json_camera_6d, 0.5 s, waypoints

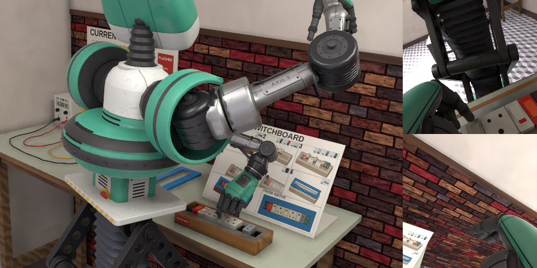R 322 -255 1297, -6 95 31, 80 -14 59, 96, tips 15 -12 123, 21 106 124, 4 106 125, -13 107 122, -28 104 102. L 67 231 1488, -30 84 45, 59 -21 78, 15, tips 15 -25 124, 15 -68 125, 6 -43 74, -10 -40 66, -21 -39 60. Base. Camera 744, 6 -95 -31
{"right": {"position": [0.322, -0.255, 1.297], "rotation": [-0.600, -0.283, 0.748, 0.798, -0.139, 0.587], "gripper": 0.096, "thumb": [0.015, -0.012, 0.123], "index": [0.021, 0.106, 0.124], "middle": [0.004, 0.106, 0.125], "ring": [-0.013, 0.107, 0.122], "little": [-0.028, 0.104, 0.102]}, "left": {"position": [0.067, 0.231, 1.488], "rotation": [-0.753, -0.498, 0.430, 0.586, -0.210, 0.783], "gripper": 0.015, "thumb": [0.015, -0.025, 0.124], "index": [0.015, -0.068, 0.125], "middle": [0.006, -0.043, 0.074], "ring": [-0.010, -0.040, 0.066], "little": [-0.021, -0.039, 0.060]}, "base": [0.000, 0.000, 0.000]}

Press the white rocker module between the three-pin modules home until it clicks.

{"right": {"position": [0.322, -0.255, 1.297], "rotation": [-0.600, -0.283, 0.748, 0.798, -0.139, 0.587], "gripper": 0.096, "thumb": [0.015, -0.012, 0.123], "index": [0.021, 0.106, 0.124], "middle": [0.004, 0.106, 0.125], "ring": [-0.013, 0.107, 0.122], "little": [-0.028, 0.104, 0.102]}, "left": {"position": [0.068, 0.237, 1.491], "rotation": [-0.753, -0.498, 0.430, 0.586, -0.210, 0.783], "gripper": 0.013, "thumb": [0.015, -0.026, 0.124], "index": [0.015, -0.064, 0.124], "middle": [0.007, -0.043, 0.074], "ring": [-0.010, -0.040, 0.065], "little": [-0.020, -0.039, 0.060]}, "base": [0.000, 0.000, 0.000]}
